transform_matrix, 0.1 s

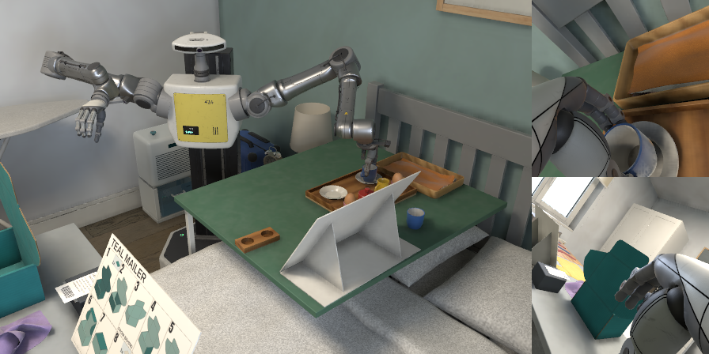R 497 -302 262, 58 -1 -81, 81 -2 58, 69, tips 12 8 134, 25 94 136, 7 93 135, -11 94 131. L 287 688 62, 0 0 -100, 97 -26 0, 50, tips 13 -14 134, 26 -80 135, 7 -80 136, -11 -46 60. Base. Camera 2108 469 978, -88 -9 -47, -10 100 -1
right matrix: 0.024 0.813 0.582 0.497 1.000 -0.023 -0.009 -0.302 0.005 0.582 -0.813 0.262; gripper: 0.069; thumb: 0.012 0.008 0.134; index: 0.025 0.094 0.136; middle: 0.007 0.093 0.135; ring: -0.011 0.094 0.131
left matrix: 0.255 0.967 -0.001 0.287 0.967 -0.255 -0.001 0.688 -0.002 -0.001 -1.000 0.062; gripper: 0.050; thumb: 0.013 -0.014 0.134; index: 0.026 -0.080 0.135; middle: 0.007 -0.080 0.136; ring: -0.011 -0.046 0.060
base: 0.000 0.000 0.000

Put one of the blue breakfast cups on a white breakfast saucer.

right matrix: 0.024 0.813 0.582 0.497 1.000 -0.024 -0.008 -0.302 0.007 0.582 -0.813 0.262; thumb: 0.012 0.009 0.134; middle: 0.007 0.094 0.136
left matrix: 0.255 0.967 0.000 0.287 0.967 -0.255 -0.001 0.688 -0.001 0.000 -1.000 0.058; gripper: 0.035; thumb: 0.013 -0.027 0.132; index: 0.025 -0.073 0.134; middle: 0.007 -0.073 0.133
